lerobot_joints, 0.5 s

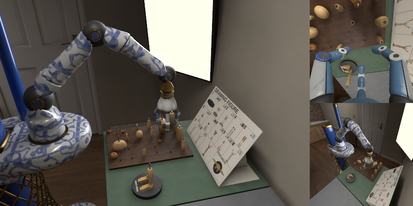R joints -5 41 -9 89 6 50 37, 579 -11 174, 0 -2 -100, 74 -67 1, 60, tips 0 -38 146, 33 19 147, -33 19 146. Torso joints 588. Base. Camera 332 -933 828, 18 85 -49, 98 -21 -2
{"j1.pos": -5.4, "j2.pos": 41.3, "j3.pos": -8.7, "j4.pos": 89.4, "j5.pos": 6.0, "j6.pos": 49.7, "j7.pos": 37.2, "grip.pos": 42, "thumb_x.pos": 0.0, "thumb_y.pos": -38.1, "thumb_z.pos": 146.4, "index_x.pos": 32.8, "index_y.pos": 18.9, "index_z.pos": 146.6, "middle_x.pos": -32.8, "middle_y.pos": 18.9, "middle_z.pos": 146.2, "t1.pos": 587.7, "forward.pos": 0.0, "left.pos": 0.0, "turn_left.pos": 0.0}

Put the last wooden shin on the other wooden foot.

{"j1.pos": -15.2, "j2.pos": 54.3, "j3.pos": -11.2, "j4.pos": 66.7, "j5.pos": 10.3, "j6.pos": 60.2, "j7.pos": 61.0, "grip.pos": 42, "thumb_x.pos": 0.0, "thumb_y.pos": -37.8, "thumb_z.pos": 146.3, "index_x.pos": 32.1, "index_y.pos": 19.0, "index_z.pos": 146.5, "middle_x.pos": -32.5, "middle_y.pos": 18.8, "middle_z.pos": 146.2, "t1.pos": 587.7, "forward.pos": 0.0, "left.pos": -0.1, "turn_left.pos": 0.0}
